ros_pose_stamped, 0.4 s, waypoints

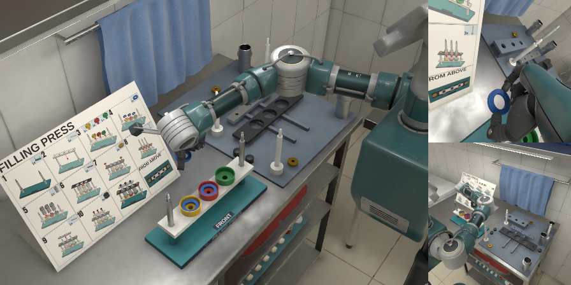R 537 169 129, 1 -1 -100, 53 -85 1, 24, tips 16 20 107, 17 73 107, 6 44 65, -10 42 57, -22 42 52. Base. Camera -121 808 1036, 48 -55 -68, -76 -65 -1
pose: {position: {x: 0.5370, y: 0.1692, z: 0.1290}, orientation: {x: 0.961, y: 0.277, z: 0.005, w: 0.006}}
gripper: {position: 0.0236}
thumb: {thumb_x: 0.0157, thumb_y: 0.0202, thumb_z: 0.1067}
index: {index_x: 0.0170, index_y: 0.0732, index_z: 0.1072}
middle: {middle_x: 0.0064, middle_y: 0.0445, middle_z: 0.0645}
ring: {ring_x: -0.0104, ring_y: 0.0422, ring_z: 0.0570}
little: {little_x: -0.0219, little_y: 0.0415, little_z: 0.0521}
base: {forward: 0.0000, left: 0.0000, turn_left: 0.000}

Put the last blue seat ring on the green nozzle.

pose: {position: {x: 0.4479, y: 0.1387, z: 0.1197}, orientation: {x: 0.967, y: 0.255, z: 0.002, w: 0.005}}
gripper: {position: 0.0086}
thumb: {thumb_x: 0.0160, thumb_y: 0.0226, thumb_z: 0.1058}
index: {index_x: 0.0175, index_y: 0.0694, index_z: 0.1062}
middle: {middle_x: 0.0064, middle_y: 0.0446, middle_z: 0.0645}
ring: {ring_x: -0.0106, ring_y: 0.0424, ring_z: 0.0567}
little: {little_x: -0.0213, little_y: 0.0407, little_z: 0.0527}
base: {forward: 0.0001, left: -0.0001, turn_left: 0.000}
